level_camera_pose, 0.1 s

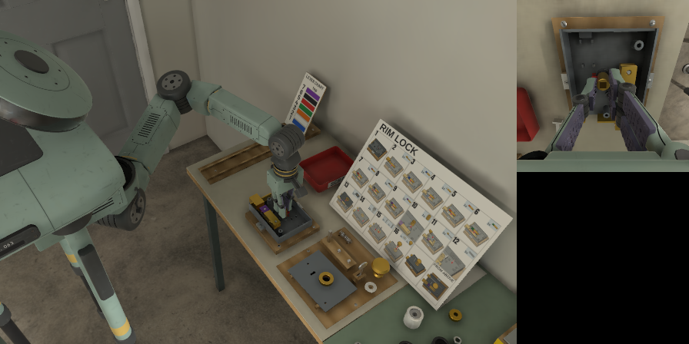R 58 1037 872, 0 100 -1, -84 0 -54, 16. Base. Camera 1106, -1 72 70, 100 1 0
R515759468500600499416500446016 B500500500

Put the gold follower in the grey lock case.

R515760468500600499416500446008
